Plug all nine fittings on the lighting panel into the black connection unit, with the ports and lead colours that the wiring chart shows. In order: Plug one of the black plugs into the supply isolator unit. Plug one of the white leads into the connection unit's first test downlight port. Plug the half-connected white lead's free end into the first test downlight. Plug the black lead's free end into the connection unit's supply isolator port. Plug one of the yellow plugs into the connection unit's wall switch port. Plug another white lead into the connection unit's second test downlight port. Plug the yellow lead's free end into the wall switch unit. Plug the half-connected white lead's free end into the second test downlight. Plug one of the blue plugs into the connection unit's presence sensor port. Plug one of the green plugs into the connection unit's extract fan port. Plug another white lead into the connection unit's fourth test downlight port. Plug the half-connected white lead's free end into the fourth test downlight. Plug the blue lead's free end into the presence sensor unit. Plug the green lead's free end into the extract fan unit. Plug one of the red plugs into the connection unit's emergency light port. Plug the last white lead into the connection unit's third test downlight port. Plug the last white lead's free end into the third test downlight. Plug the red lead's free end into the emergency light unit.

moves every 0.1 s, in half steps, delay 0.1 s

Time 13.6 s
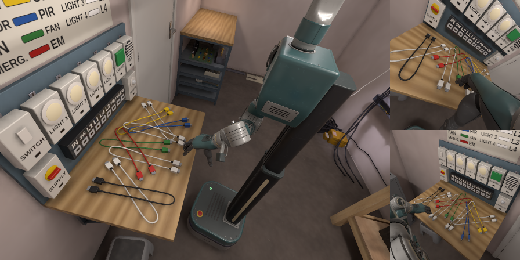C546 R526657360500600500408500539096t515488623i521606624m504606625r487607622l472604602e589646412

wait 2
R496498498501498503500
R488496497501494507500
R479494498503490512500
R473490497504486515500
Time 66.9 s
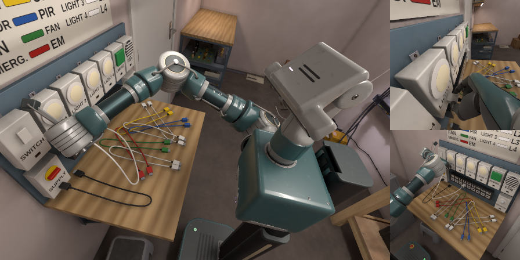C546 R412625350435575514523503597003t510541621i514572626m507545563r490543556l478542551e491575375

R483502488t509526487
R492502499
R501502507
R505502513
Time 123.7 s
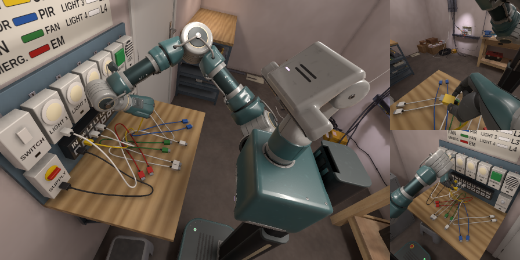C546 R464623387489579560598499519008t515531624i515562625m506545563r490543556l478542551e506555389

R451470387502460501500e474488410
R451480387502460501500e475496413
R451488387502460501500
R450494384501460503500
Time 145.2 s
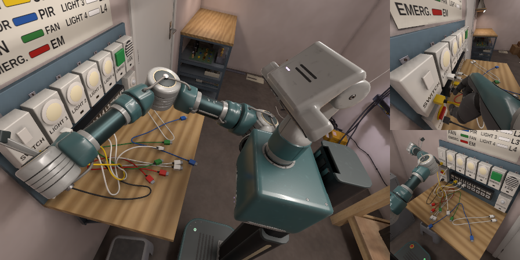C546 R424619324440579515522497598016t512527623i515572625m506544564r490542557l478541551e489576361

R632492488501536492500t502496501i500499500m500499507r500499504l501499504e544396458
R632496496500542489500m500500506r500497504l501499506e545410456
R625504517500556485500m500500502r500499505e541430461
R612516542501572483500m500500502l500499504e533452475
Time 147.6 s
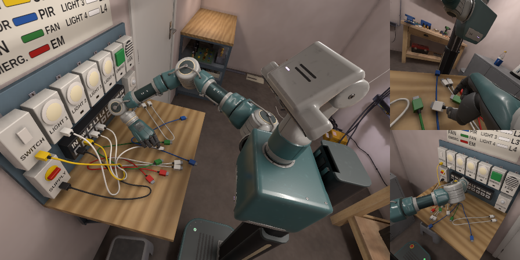C546 R478669384539592502567472431019t514523624i515571625m506544574r490540566l478539559e508594415

R503500499
R503506508498500504500
R508516517496500505500e513516515
R513528521495500507500e520534524
R515536520495500507500e519532521
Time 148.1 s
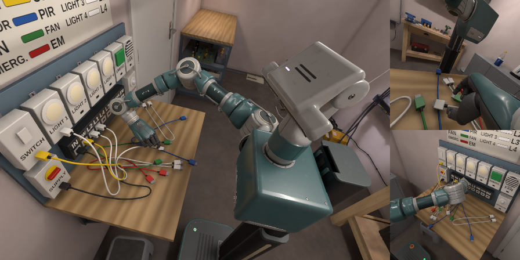C546 R479672386538593499568472432019t514523624i515571625m506544574r490540566l478539559e510597418

R513532510
R511526500
R506514496
hold
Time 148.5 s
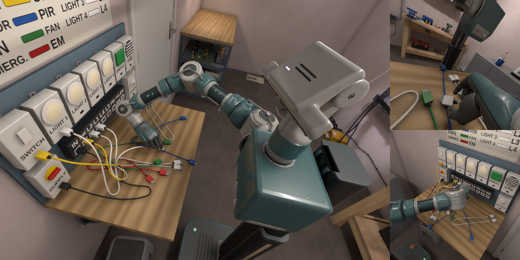C546 R481678389535594498568473432019t514523624i515571625m506544574r490540566l478539559e512600419

hold
R501498498498498499500
R501500498499496497500
R502500496498494495500
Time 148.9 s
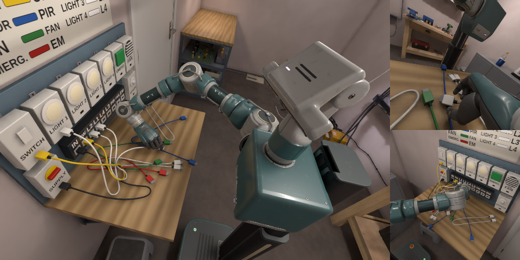C546 R481679389536593498569472434019t514523624i515571625m506544574r490540566l478539559e511600419

R503500499499494493500
R503502499499494493500
R503502499499494493500
R501500498499494493500
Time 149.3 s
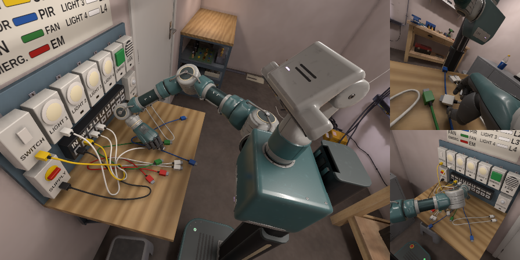C546 R481679389541591498570467437019t514523624i515571625m506544574r490540566l478539559e509602416

R501500498501494494500
R501502498500494496500
R503502499500496496500
R503500499499498497500
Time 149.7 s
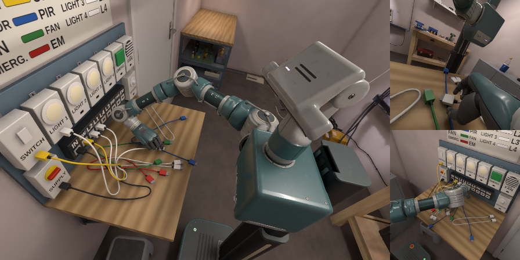C546 R481679389544590499571464440019t514523624i515571625m506544574r490540566l478539559e507604414

hold
hold
hold
Rt501504500i500495500
hold
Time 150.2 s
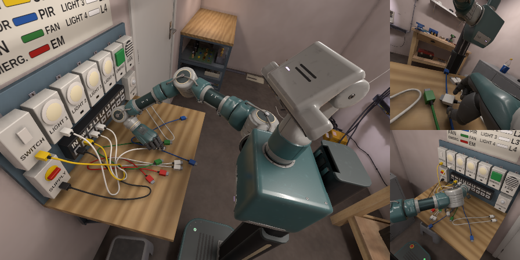C546 R481679389545589499571463440018t514524624i515570625m506544574r490540566l478539559e507604414

Ri500495500
Rt500503500i500495500
Rt500503500i500495500
Ri500495500
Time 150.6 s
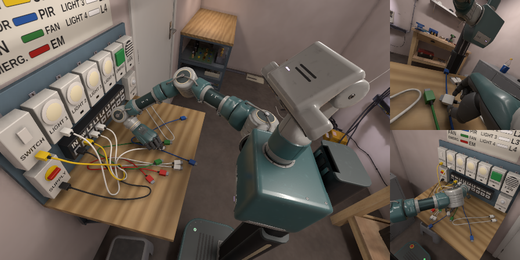C546 R481679389545589499571463440011t515528624i515565626m506544574r490540566l478539559e507604414

Rt500499500i500498499
Rt501514496i502484495m500500499r500500499l501500499
Rt503528490i505472488m500500497r500500497l501500497
Rt504537484i507465482
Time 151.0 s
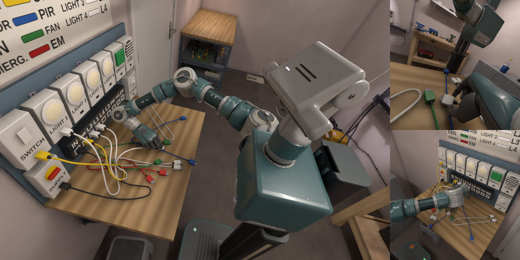C546 R481679389545589499571463440009t515529624i516561625m506544573r490540565l479539558e507604414

Rm500500497r500500497
Ri505471484m500500497r500500497l500500498
R502492496t504533484m500500497l500500498
R502478496m500500497r500500497l500500498
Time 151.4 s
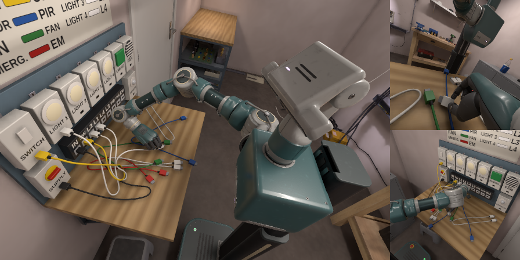C546 R481679389545589499571463440002t515533624i517554623m507544569r490540561l479540555e507603414

R499452493502494501500m500500497r500500497l501501498
R497426488504484500500
R491410476508470501500m500500497r500501498l500501498
R485408465512452503500e471438457
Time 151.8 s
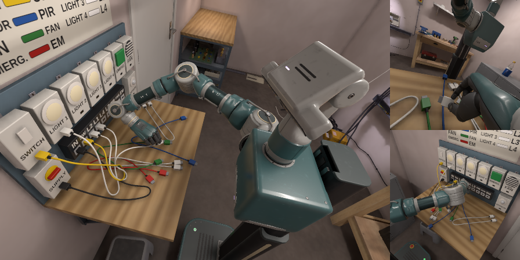C546 R480666387544590506578466447002t515533624i517554623m507544566r490540559l479541553e506596414

R478410456515440505500e457414424
R472412455517434505500m500501498r500501499l500501498e453394397
R466416457517434507500e464392386
R459420463516432509500e479404388
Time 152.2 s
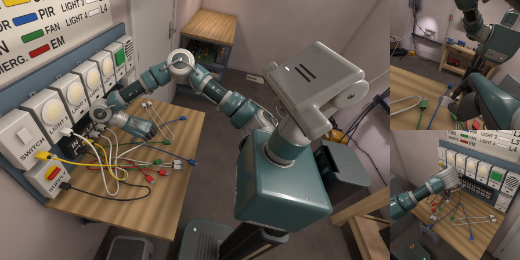C546 R473648380531589533595473484002t515533624i517554623m507545563r490541557l478542551e498575395

R451424468513432510500r499501499e489422399
R444426469511432514500e498438419
R438430473511432516500e507450438
R434434476510430517500r500501499
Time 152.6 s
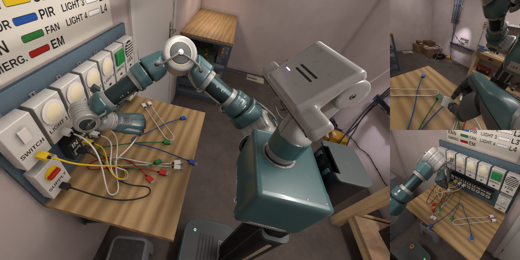C546 R461633375502587549594482529002t515533624i517554623m507545563r490542556l478542551e498561378

R427436483507430518500
R418440493506428520500
R419454502504428521500e522474514
R427472508501426522500e522488549
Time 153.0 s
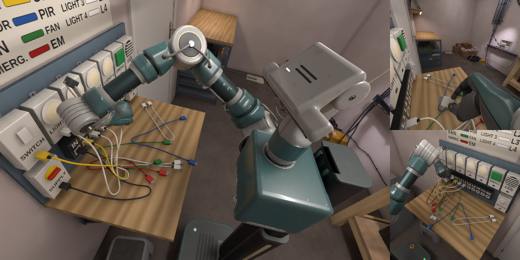C546 R445622373471584546574489566002t515533624i517554623m507545563r490543556l478542551e501554374

R447494512499428523500e525504583
R472512510497430523500e534506591
R484524506496440520500e533514584
R481524503495452515500e521528572
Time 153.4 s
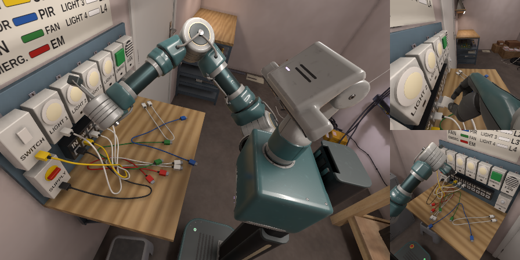C546 R433622375439576520530499595002t515533624i517554623m507545563r490543556l478542550e509553391

R471518502496470509500e506534553
R465510505498486504500
R472504503499496502500
R489500500
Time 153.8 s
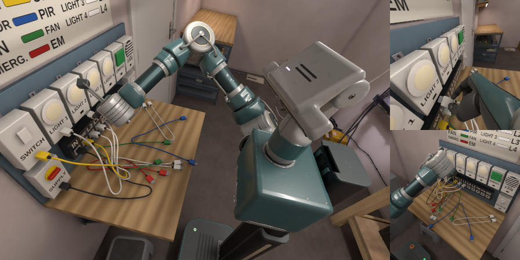C546 R427624375434574510516501599003t515532624i517554623m507545563r490543556l478542551e509558397

hold
hold
hold
hold
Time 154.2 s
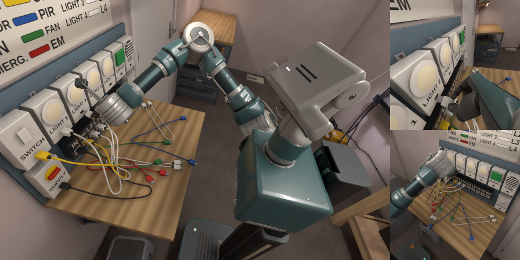C546 R426624376433574510516502599003t515532624i517554623m507545563r490543556l478542550e509558397

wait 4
R501500498498500499500t504530487i505476487r500501500
R501500498496502498500t503528488i504478489
R502498496494504498500t503526489i504479490
R502498496493506497500t503525490i504481491
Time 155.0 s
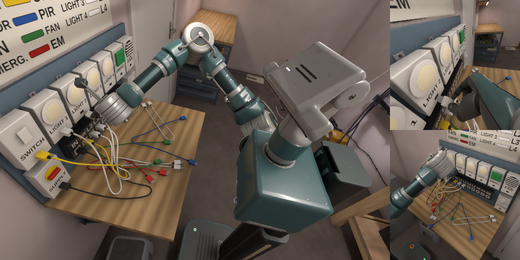C546 R426625376434575509517504598003t515532624i517555623m507545563r490543556l478542551e509559398

R502498496493506497500t503524491
R501498498492506499500t503523491i504482491
R501498498492506499500
R501500498490506498500t503522491i504483492
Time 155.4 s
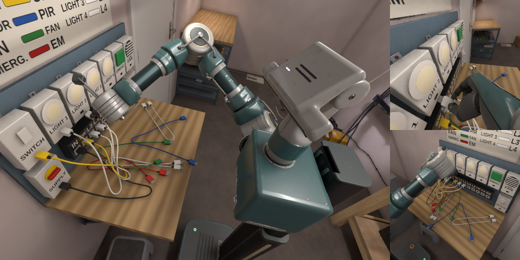C546 R426624375436576507522509597003t515532624i516555623m507545563r490543556l478542551e509559398

R502500496491506496500
R502500496493506497500
R500498496492508499500
R502498496492508499500
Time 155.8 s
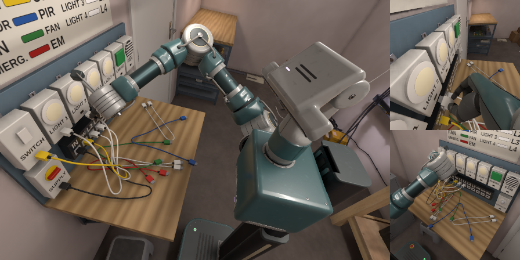C546 R426625375438578506526514595003t515532624i517555623m507545563r490543556l478542551e508560399

R502498496492506499500
R501498498492506499500
R501498498491506500500
R501500498491506500500t503522492i503484493
